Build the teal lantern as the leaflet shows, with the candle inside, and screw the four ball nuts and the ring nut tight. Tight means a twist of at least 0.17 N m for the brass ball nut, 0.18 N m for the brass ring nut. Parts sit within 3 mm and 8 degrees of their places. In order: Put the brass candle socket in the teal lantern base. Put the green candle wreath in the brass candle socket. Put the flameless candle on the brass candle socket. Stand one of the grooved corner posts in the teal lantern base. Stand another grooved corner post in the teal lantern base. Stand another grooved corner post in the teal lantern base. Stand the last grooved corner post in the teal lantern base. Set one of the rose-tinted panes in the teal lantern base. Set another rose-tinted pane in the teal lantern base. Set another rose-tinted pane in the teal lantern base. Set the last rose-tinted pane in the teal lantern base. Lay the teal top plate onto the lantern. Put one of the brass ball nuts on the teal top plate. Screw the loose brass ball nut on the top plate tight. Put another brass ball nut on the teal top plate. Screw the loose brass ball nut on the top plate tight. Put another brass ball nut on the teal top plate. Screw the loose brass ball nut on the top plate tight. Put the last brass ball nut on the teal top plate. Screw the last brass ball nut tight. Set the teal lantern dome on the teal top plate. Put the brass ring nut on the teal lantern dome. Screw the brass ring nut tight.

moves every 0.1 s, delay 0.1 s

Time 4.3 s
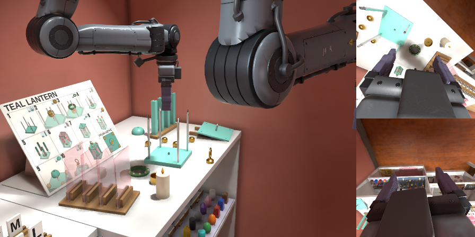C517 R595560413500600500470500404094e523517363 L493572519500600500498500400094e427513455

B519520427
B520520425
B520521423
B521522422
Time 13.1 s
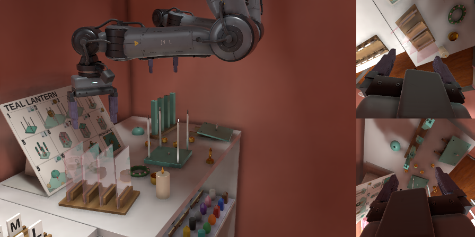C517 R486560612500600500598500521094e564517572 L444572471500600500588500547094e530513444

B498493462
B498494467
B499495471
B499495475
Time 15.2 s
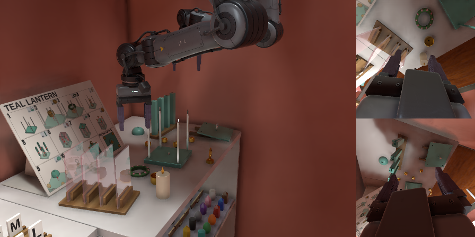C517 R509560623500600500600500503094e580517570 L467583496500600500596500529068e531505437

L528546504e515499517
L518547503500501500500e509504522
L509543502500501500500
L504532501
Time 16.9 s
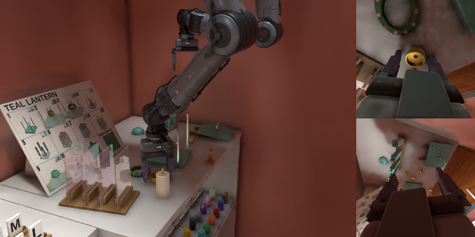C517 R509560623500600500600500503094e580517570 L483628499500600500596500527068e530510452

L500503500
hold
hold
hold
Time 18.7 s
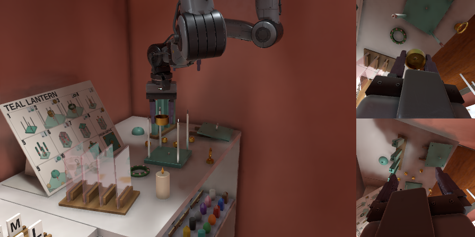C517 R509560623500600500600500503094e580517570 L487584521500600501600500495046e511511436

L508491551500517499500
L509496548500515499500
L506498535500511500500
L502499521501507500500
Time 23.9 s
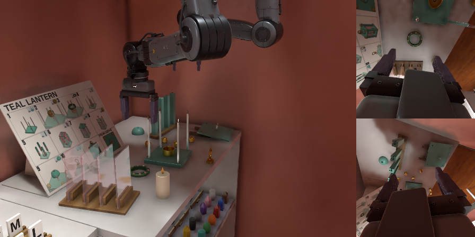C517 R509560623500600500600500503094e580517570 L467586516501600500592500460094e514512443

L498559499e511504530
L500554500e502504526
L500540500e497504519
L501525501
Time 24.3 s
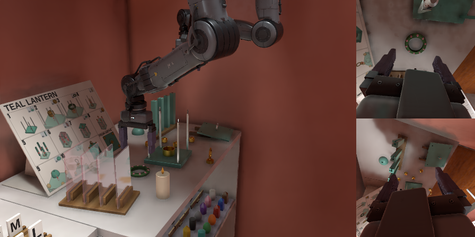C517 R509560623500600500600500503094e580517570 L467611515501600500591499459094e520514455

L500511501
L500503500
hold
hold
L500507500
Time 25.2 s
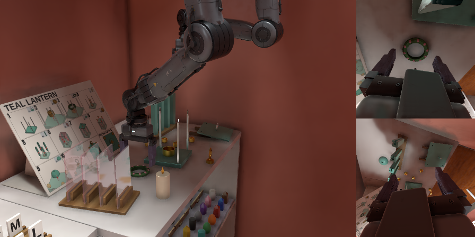C517 R509560623500600500600500503094e580517570 L467622515500600500591500459094e517515461

L500514500500500500470
L500507500
L500503500
hold
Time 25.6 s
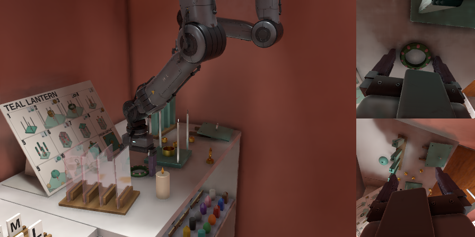C517 R509560623500600500600500503094e580517570 L467629515500600500591500459094e514516464

hold
hold
hold
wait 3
L500492500
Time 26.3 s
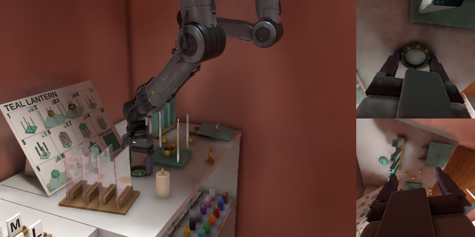C517 R509560623500600500600500503094e580517570 L467629515500600500591500459074e513516465

L500482500
L501467499
L500454500e516494480
L500446500e512494477
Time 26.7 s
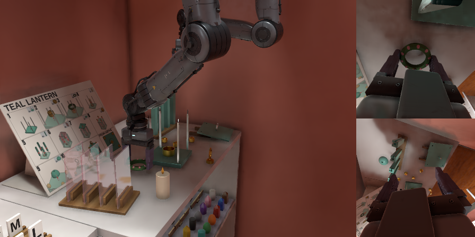C517 R509560623500600500600500503094e580517570 L467621515500600500591500459074e517515460

L500442500e504495473
L500441500e494496471
L502444503e484497472
L512456515500499500500e472501480
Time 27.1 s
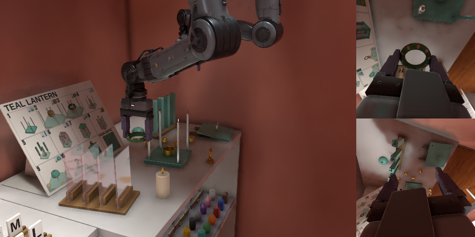C517 R509560623500600500600500503094e580517570 L467595515500600500591500459074e519513448

L523470528500497500500e463505492
L532484538499496499500e461507507
L535495543499497499500e469508522
L536500544500497500500e479508531
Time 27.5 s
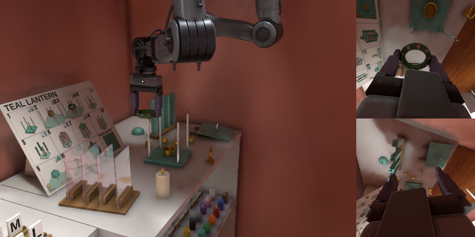C517 R509560623500600500600500503094e580517570 L476581526500600500593500463074e504514444

L534500540501496500500e487507533
L524499530e495505526
L515500518500499499500
L507500508
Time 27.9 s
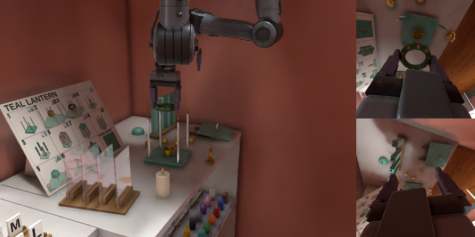C517 R509560623500600500600500503094e580517570 L489581543499600500594501467074e497517457

hold
hold
hold
L500507500
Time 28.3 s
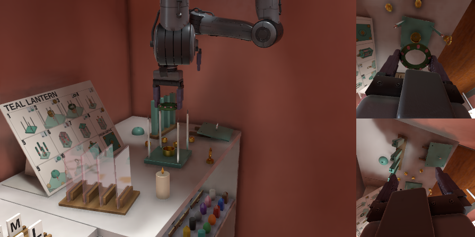C517 R509560623500600500600500503094e580517570 L491581545500600500595500467074e497517459

L499516500
L500528499500499500500
L499538499
L500544500501500501500
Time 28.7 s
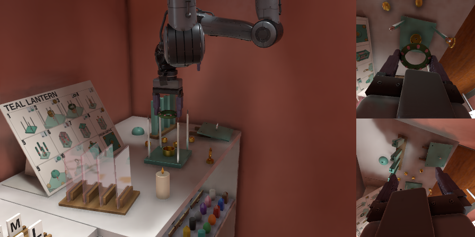C517 R509560623500600500600500503094e580517570 L491590545501600500595499468074e503517460

L500546500
L500545500
L500541500
L500530500
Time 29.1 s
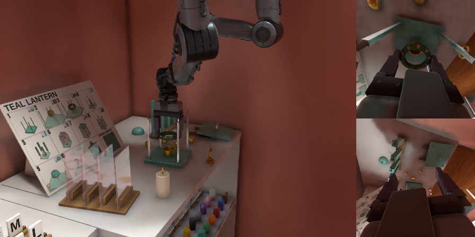C517 R509560623500600500600500503094e580517570 L491611545500600500595500468074e511517467

L499520500500500500500
L499514500
L500512500
L500511500
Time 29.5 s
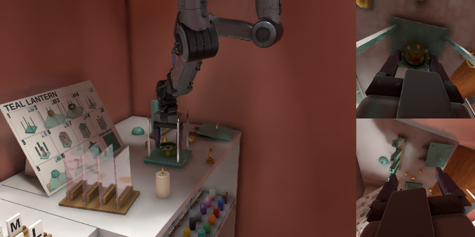C517 R509560623500600500600500503094e580517570 L491620545500600500595500468074e511516472

L500511500
L499510500
L500509500
L501505500
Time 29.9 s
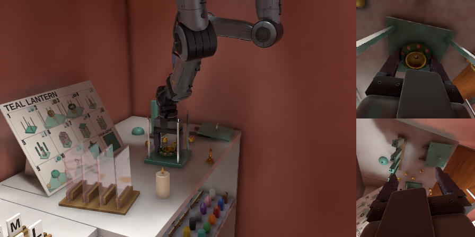C517 R509560623500600500600500503094e580517570 L491625545500600500595500468074e510516475

hold
L500500500
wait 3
L500500500500500500514
hold
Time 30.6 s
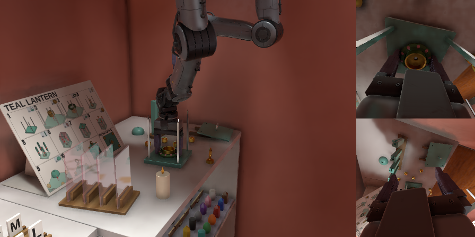C517 R509560623500600500600500503094e580517570 L491625545500600500595500468074e510516476

hold
hold
hold
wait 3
L500493500
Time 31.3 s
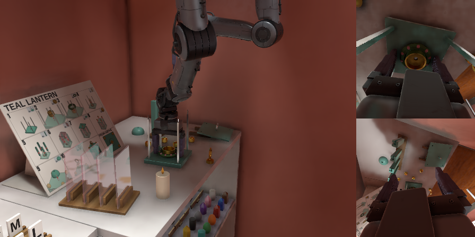C517 R509560623500600500600500503094e580517570 L491625545500600500595500468088e510516476

L500483500e506500490
L499469499e507500483
L500457499
L500448500
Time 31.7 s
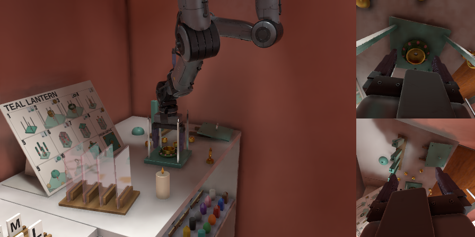C517 R509560623500600500600500503094e580517570 L491617545500600500595500468088e512516471

L500444500
L500443500
L499445498499500500474
L499454487
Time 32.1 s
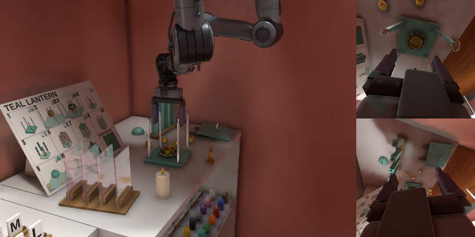C517 R509560623500600500600500503094e580517570 L491596545500600501595500468088e506517461

L499467473499501500500
L498485457500502500500
L497501447500502500500
L498509442499502500500
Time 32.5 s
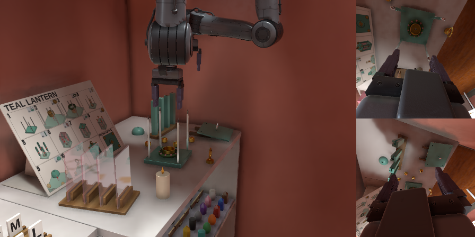C517 R509560623500600500600500503094e580517570 L490578534500600501594501467070e495515447

L498511444500502500500
L497515446500502500500
L498520447500502500500e565473477
L497525449500502501500e568472490
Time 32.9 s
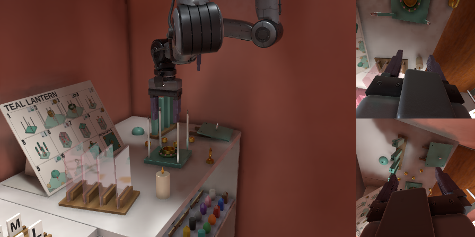C517 R509560623500600500600500503094e580517570 L490583509500600500593500464062e512506427

L497529449499502501500
L497528452499502501500
L498525458500502500500
L499519469
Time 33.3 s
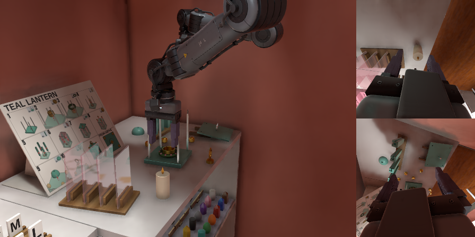C517 R509560623500600500600500503094e580517570 L489595487500600500592500461062e537495425

L499511481
L499505492
L500501498
hold
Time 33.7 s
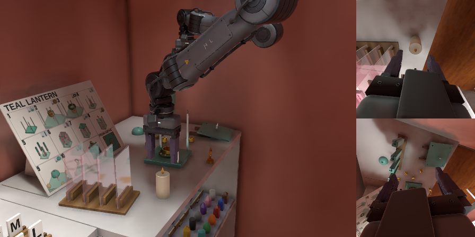C517 R509560623500600500600500503094e580517570 L489600477500600500592500460062e542493426

hold
L500507500
L500516500
L500528501500501500500e493511511
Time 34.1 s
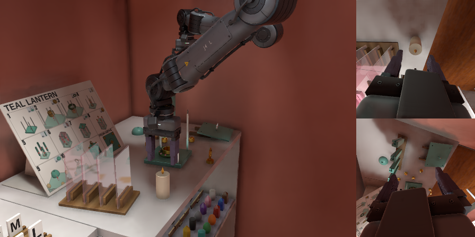C517 R509560623500600500600500503094e580517570 L489603477500600500592500460062e541493426

L500537501
L500538501
L500534500
L500524500
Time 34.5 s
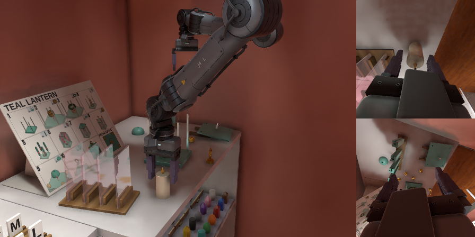C517 R509560623500600500600500503094e580517570 L488618477500600500591500459062e536499432

L500515500500500500467
L500508499
hold
hold
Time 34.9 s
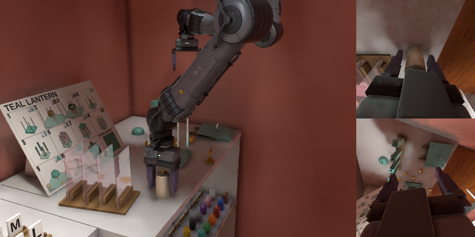C517 R509560623500600500600500503094e580517570 L488624477500600500591500459062e533503435

hold
L500500500
hold
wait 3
L500493500
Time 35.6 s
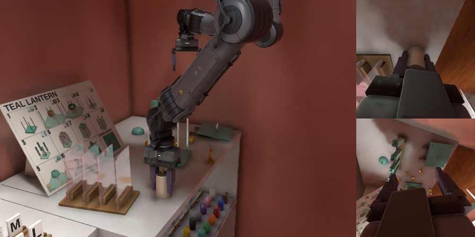C517 R509560623500600500600500503094e580517570 L489624477500600500591500459039e533503435

L500484501
L500471503e514488491
L501460509
L501458522500499500500
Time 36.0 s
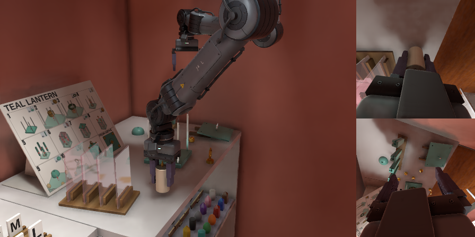C517 R509560623500600500600500503094e580517570 L488619477500600500591500459039e536500432

L501460535500498500500
L502463543500498500500
L502465546500498500500
L501465546500498500500
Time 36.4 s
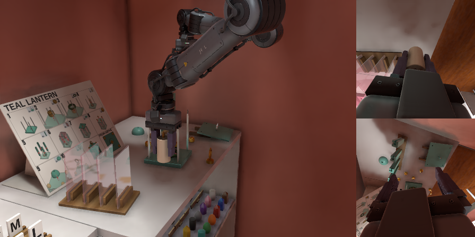C517 R509560623500600500600500503094e580517570 L489599491500600500592500461039e535498429

L502465546500498500500
L503467546500498500500
L502471547500498499500
L502477551500498499500
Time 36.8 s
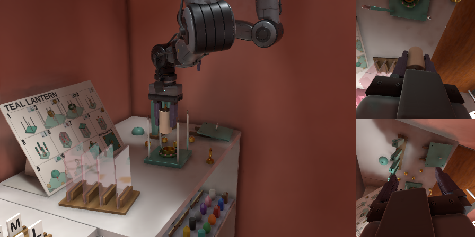C517 R509560623500600500600500503094e580517570 L490584512499600500593501464039e510508430

L503484554
L502491553500498500500
L502496548
L502498536
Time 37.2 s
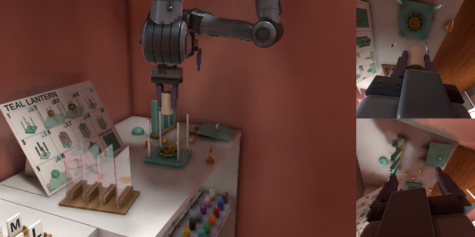C517 R509560623500600500600500503094e580517570 L491576534499600500594501467039e492516449

L502499522
L500500509
L500500502500499500500
hold
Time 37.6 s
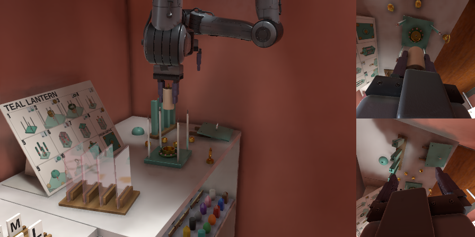C517 R509560623500600500600500503094e580517570 L491576545500600500594500467039e492517459

hold
L499507500
L499516501
L501528501
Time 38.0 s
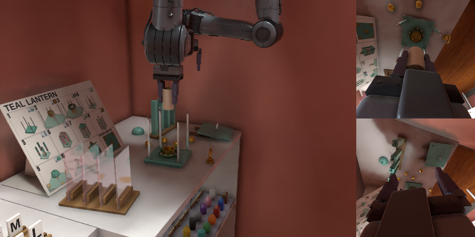C517 R509560623500600500600500503094e580517570 L491577545500600500595500468039e493517459

L500538500
L500545500e539498511
L500547500
L501545500
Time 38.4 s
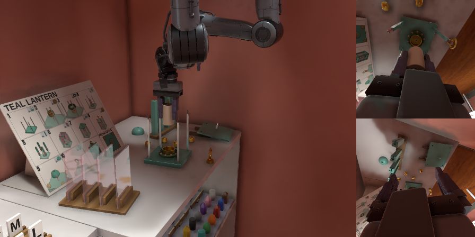C517 R509560623500600500600500503094e580517570 L491593546500600500595500468039e507517463

L499541499
L500530499501500500500
L500519500
L500514500
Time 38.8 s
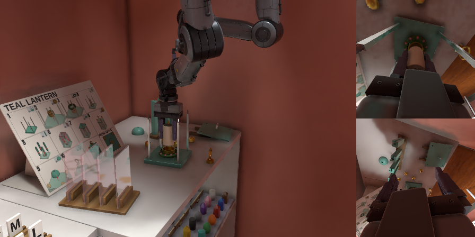C517 R509560623500600500600500503094e580517570 L491610545500600499595500468039e514516470

L499512500
L500510500
L500509500
L500505500
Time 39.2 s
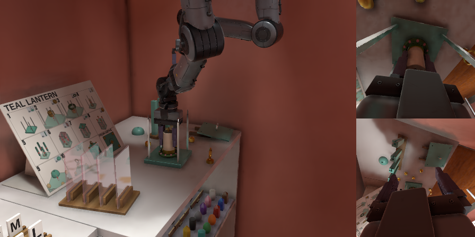C517 R509560623500600500600500503094e580517570 L491616545500600500595500468039e514516473

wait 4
L500500500500500500517
hold
hold
hold
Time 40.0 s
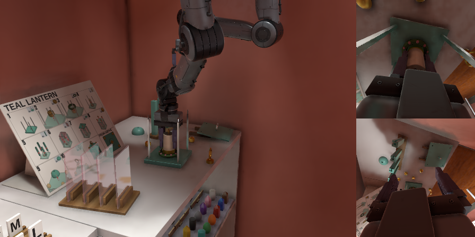C517 R509560623500600500600500503094e580517570 L491618545500600500595500468039e514516473

hold
hold
hold
hold
R494504496500503500460 L500493500
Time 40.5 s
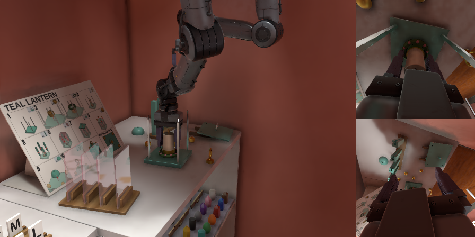C517 R509560623500600500600500503094e580517570 L491618545500600500595500468056e514516473

R486509492500506500460 L499483500
R474516485500511500460 L499469500
R465522479500515500500 L499456500
R458526476500517500500 L499448500
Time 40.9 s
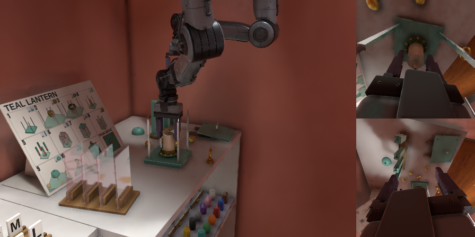C517 R500566618500600500600500490090e577517571 L491607546500600500595500468056e514516469

R455527474500519501461 L499445498
R456526475500519501500 L495449489
R461524477500517500500 L489458478
R471517482500512500500 L482473464
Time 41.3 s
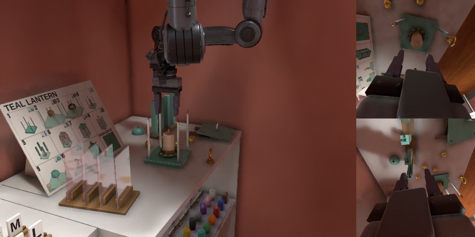C517 R482578607500600500593500462044e564517572 L490584542500600501595501468056e503517459

R483510489500507501500 L476486454
R494505495500503501500 L474492449e513489460
R498501499 L473493449e522488465
L473493450
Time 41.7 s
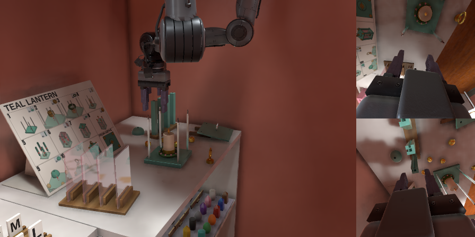C517 R475582602500600500589500454044e555517569 L479577522500600501595500468056e501514441

L473493449
L473493450
L472493450
L473494452
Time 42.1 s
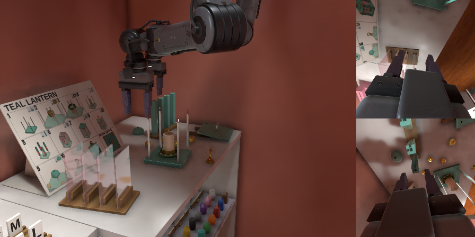C517 R475582602500600500589500454044e555517569 L467574500501600501595500468056e520507433

L477495456
L484497467
L490498480
L495499491
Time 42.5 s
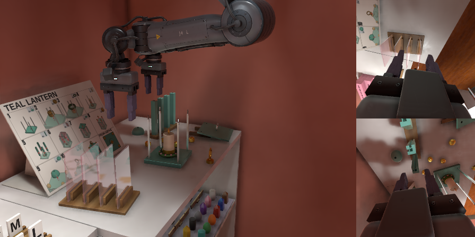C517 R475582602500600500589500454044e555517569 L459572483500600501595500468056e537504444

L498500497
hold
hold
R500507500
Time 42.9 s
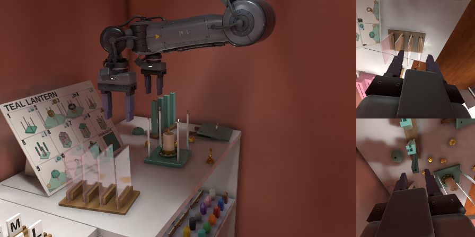C517 R475582602500600500589500454044e555517569 L458571481500600500595500468056e538504446

R500516500
R500527500
R500536501
R500538500
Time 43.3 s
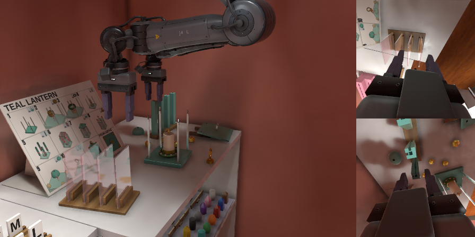C517 R475591603500600500589500454044e553516566 L458571481500600500595500468056e538504445

R500533500
R500524500
R500515500500500500467
R500507500
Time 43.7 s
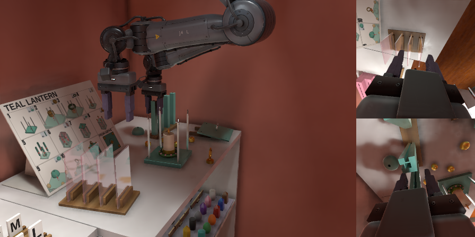C517 R475604603500600500589500454044e547515563 L458571481500600500595500468056e538504445

R500502500
hold
hold
hold
